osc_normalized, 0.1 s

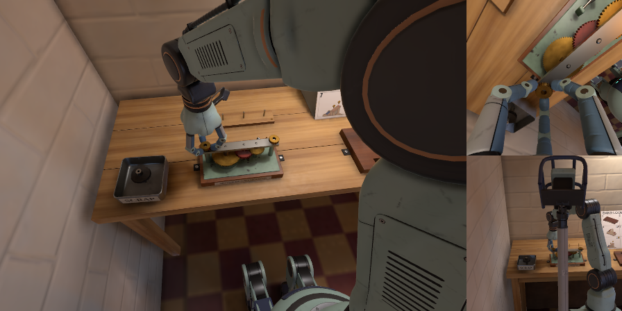R 402 228 113, 0 1 -100, -97 -26 0, 26, tips 0 -21 147, 18 11 147, -18 11 147. Base. Camera 52 200 575, 55 -8 -83, -14 -99 0

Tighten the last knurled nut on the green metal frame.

[0.000, 0.000, 0.000, 0.000, 0.000, 0.000, 0.86, 0.000, 0.011, 0.001, 0.000, 0.000, 0.000, 0.000, 0.000, 0.000, 0.000, 0.000, 0.000]
